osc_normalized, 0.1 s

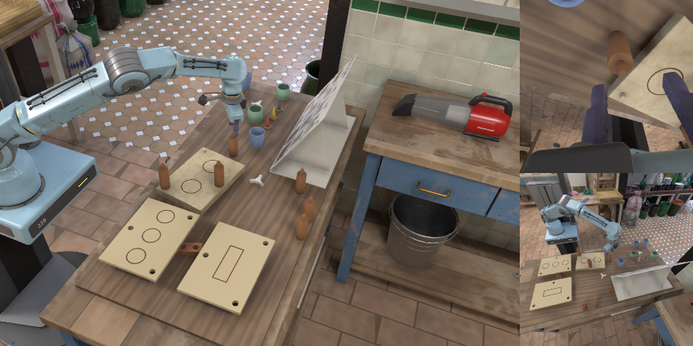R 534 476 139, 0 -1 -100, 59 -80 0, 50. Base. Camera 1040 -637 1049, -25 69 -68, 93 37 4

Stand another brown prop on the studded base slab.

[0.000, 0.000, 0.000, 0.000, 0.000, 0.000, -0.39, 0.000, 0.000, 0.000]
